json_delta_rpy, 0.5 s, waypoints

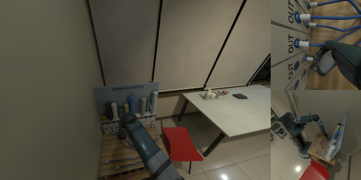R 633 241 833, 68 61 -41, -10 -48 -87, 0, tips 18 36 105, 19 51 107, 6 45 63. Camera 23 158 1775, 83 -16 -54, -19 -98 0

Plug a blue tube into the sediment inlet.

{"arm": {"position": {"x": -0.4, "y": -1.0, "z": -0.3}, "rotation": {"roll": 0.2, "pitch": -0.4, "yaw": 0.2}, "thumb": {"thumb_x": 1.5, "thumb_y": 13.8, "thumb_z": -7.2}, "index": {"index_x": 2.9, "index_y": -15.8, "index_z": -10.2}, "middle": {"middle_x": 0.0, "middle_y": 0.0, "middle_z": -0.1}}}
